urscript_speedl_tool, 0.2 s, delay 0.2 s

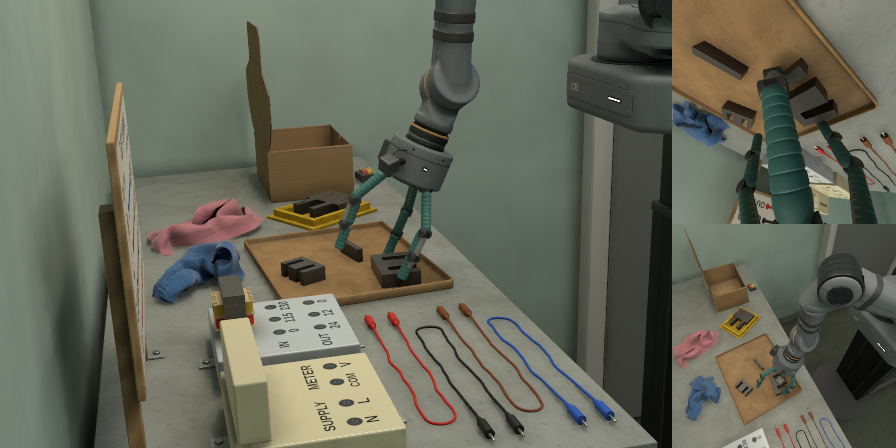R 41 499 1396, -41 91 -7, 90 42 13, 112. Camera 537, -1 30 95, 100 5 0

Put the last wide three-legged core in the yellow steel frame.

speedl(in_tool([0.003, -0.023, -0.050, 0.00, 0.00, 0.00]), a=5)
rq_move(55)
